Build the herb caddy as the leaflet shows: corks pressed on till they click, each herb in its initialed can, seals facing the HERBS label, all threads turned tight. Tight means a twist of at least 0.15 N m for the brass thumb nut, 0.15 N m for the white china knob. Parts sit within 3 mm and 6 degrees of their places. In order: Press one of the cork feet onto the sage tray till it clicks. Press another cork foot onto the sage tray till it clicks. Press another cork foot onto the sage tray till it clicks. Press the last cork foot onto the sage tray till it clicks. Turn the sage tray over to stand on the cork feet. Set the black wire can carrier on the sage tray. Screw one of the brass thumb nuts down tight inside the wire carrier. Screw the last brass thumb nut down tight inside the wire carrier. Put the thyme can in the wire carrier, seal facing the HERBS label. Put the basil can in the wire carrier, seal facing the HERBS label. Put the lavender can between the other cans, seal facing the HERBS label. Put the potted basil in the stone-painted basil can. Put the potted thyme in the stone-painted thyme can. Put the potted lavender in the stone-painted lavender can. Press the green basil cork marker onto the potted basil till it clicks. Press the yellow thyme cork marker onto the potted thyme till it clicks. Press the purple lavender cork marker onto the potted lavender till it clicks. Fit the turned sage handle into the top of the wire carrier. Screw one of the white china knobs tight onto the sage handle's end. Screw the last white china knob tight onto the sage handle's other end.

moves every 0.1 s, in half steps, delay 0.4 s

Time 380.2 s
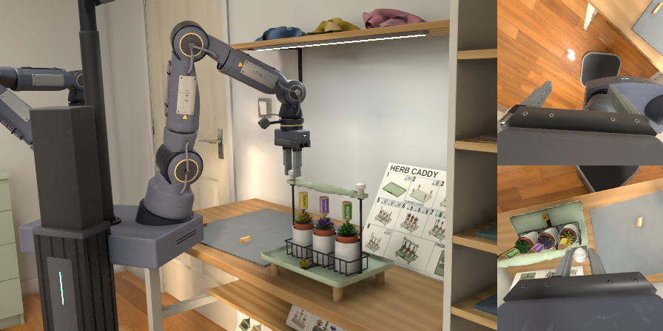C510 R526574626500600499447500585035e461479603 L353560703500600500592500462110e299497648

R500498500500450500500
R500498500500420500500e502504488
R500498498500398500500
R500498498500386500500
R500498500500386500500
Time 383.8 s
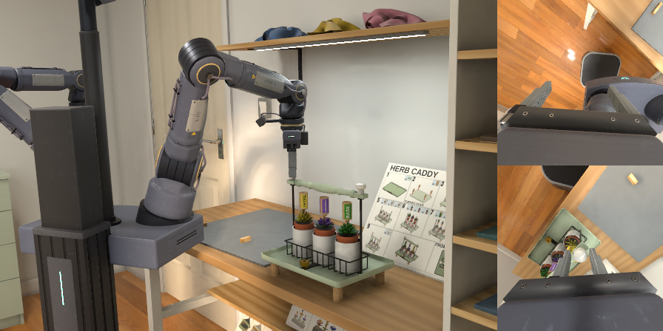C510 R526573626499600500509501600035e470493576 L353560703500600500592500462110e299497648

hold
R500500500500514500500
R500500500500536500500
R500498500500566498500
R500498500500594498500
R500500500500608500500
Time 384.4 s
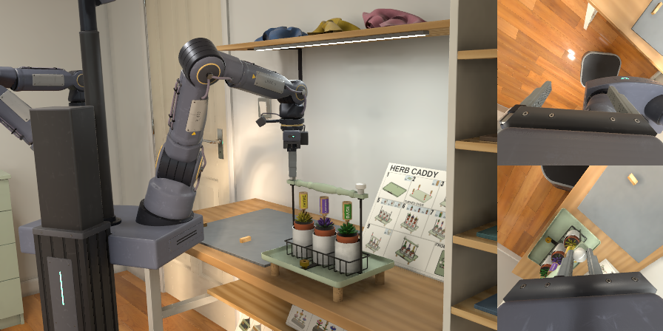C510 R526573626499600500509500600024e470493576 L353560703500600500592500462110e299497648

R500500500500616500500
R500500502500616500500
R500500502500614500500
R500500502500612500500
R500500502500616500500
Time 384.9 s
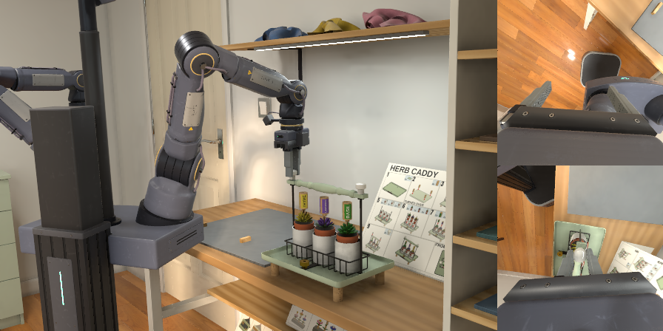C510 R526573626499600500569500572024e467487584 L353560703500600500592500462110e299497648

R500500502500616500500
R500500500500616500500
R502500500500614500500
R502500500500614500500
R502500500500614500500
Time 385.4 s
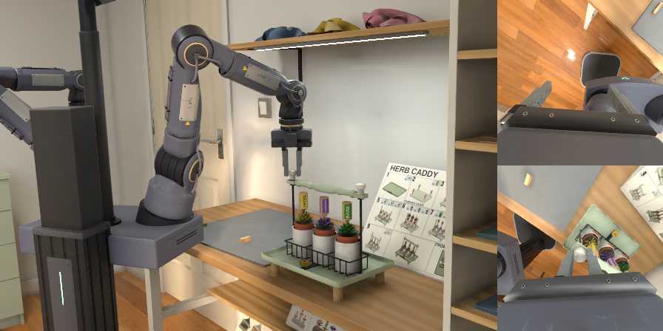C510 R526573626500600500596501472024e463483592 L353560703500600500592500462110e299497648

R502500500500618500500
R502500498500616500500
R502500498500616500500
R502500498500616500500
R502500498500616500500
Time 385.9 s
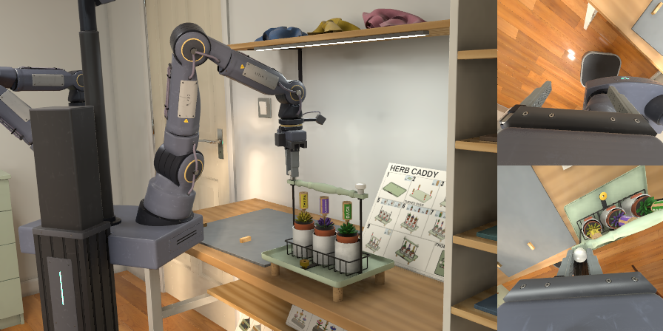C510 R526573626500600501521500402024e462481596 L353560703500600500592500462110e299497648

R502500498500616500500
R499500496500614500500
R499500496500614500500
R499500496500616500500
R499500496500616500500
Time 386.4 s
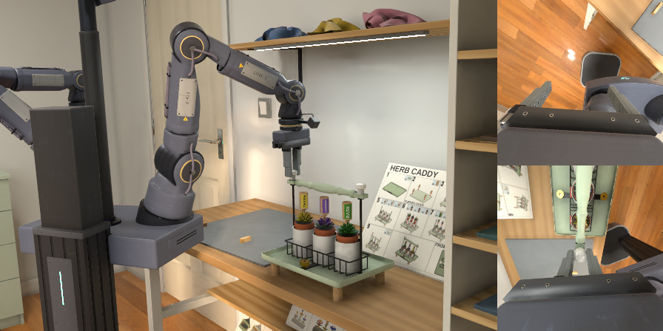C510 R526574626500600500423500436024e461480600 L353560703500600500592500462110e299497648

R499500496500614500500
R499500496500604500500
R497500496500580500500
R497500496500552502500
hold
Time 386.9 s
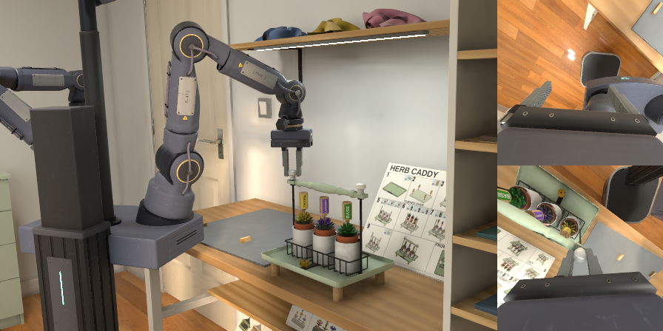C510 R526574626500600500407500537024e461479602 L353560704500600500592500462110e299497648

R498500498500504500500
hold
hold
R497500496500500502511
hold
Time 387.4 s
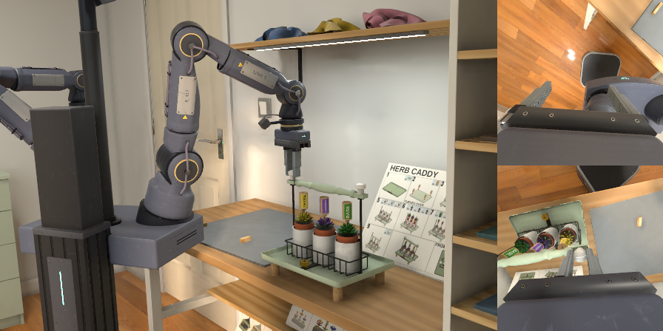C510 R526574626500600500447500585024e461479603 L353560704500600500592500462110e299497648

hold
hold
R500498500
hold
R500500500500486500500
R500500500500464498500
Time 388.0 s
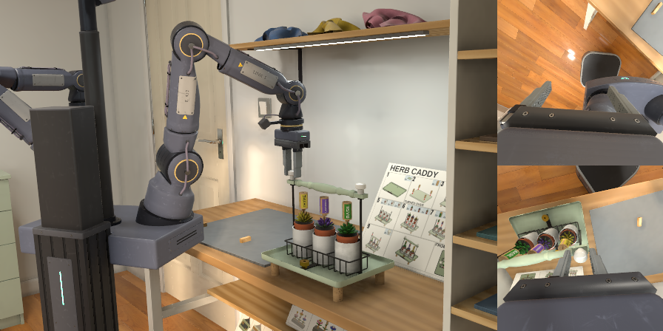C510 R526574626500600500448500585035e461479603 L353560703500600500592500462110e299497648

R500500500500434500500
R500498500500406500500e504502487
R500500500500390500500
R498500500500384500500
R498500500500384500500
R500498500500386500500
